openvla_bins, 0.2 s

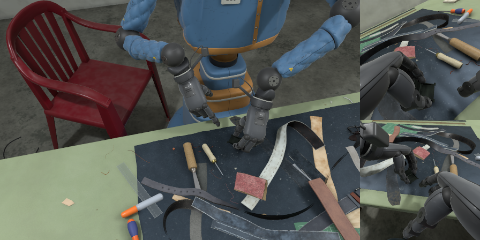R 104 -38 1040, 54 37 76, 7 88 -47, 68, tips 18 -10 123, 29 106 123, 6 44 75, -13 40 66. L 182 74 997, -32 59 74, 0 -78 62, 26, tips 15 -8 123, 24 -54 121, 6 -48 117, -14 -42 56. Camera 813, -2 -66 -75

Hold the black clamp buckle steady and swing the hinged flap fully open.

128 128 128 128 128 128 189 128 128 128 128 128 128 128 128 128 128 128 128 128 128 128 128 128 128 29 128 128 128 128 128 128 128 128 128 128 128 128
